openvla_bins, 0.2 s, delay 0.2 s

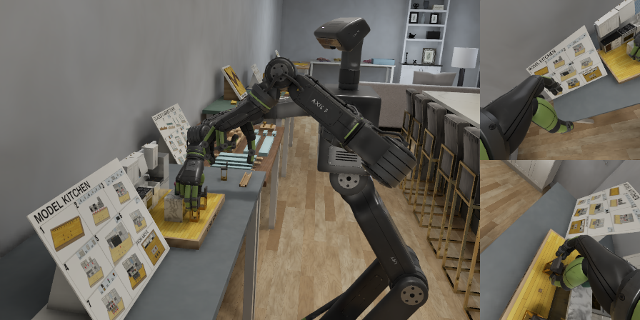R -141 137 1451, -3 96 29, -19 28 -94, 41, tips 15 19 124, 24 75 126, 6 75 126, -10 40 65, -22 39 59. L -20 -4 1060, -3 96 28, 100 2 2, 71, tips 15 -3 125, 24 -90 125, 6 -90 126, -10 -40 66, -22 -39 60. Base. Camera 598, 4 -96 -28

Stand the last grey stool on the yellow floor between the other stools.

128 124 127 128 128 128 109 128 128 128 128 128 128 128 128 128 128 128 128 128 128 128 128 128 128 128 128 128 191 128 128 128 128 128 128 128 128 128 128 128 128 128 128 128 128 128 128
